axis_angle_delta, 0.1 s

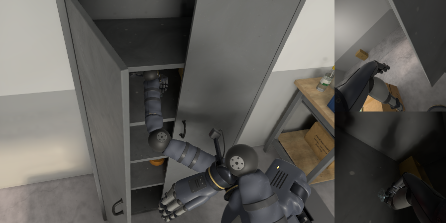R 255 -777 1173, -16 3 -99, -48 -87 5, 2, tips 15 33 125, 21 49 125, 4 50 127, -13 47 122, -27 49 109. L 369 -50 1427, 0 0 -100, -100 0 0, 96, tips 15 12 123, 21 -106 124, 4 -106 125, -13 -107 122, -28 -104 102. Camera 549 221 2092, -24 -66 -72, -96 25 9

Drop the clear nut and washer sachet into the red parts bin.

right position: 2.6 -3.3 0.2; rotation: -0.93 0.16 0.33 7.5; gripper: 0.0; thumb: 0.2 1.8 -0.6; index: 0.0 -0.8 -0.3; middle: 0.0 -0.7 -0.4; ring: 0.0 0.0 0.0; little: 0.0 0.0 0.0
left position: 0.1 -0.1 0.0
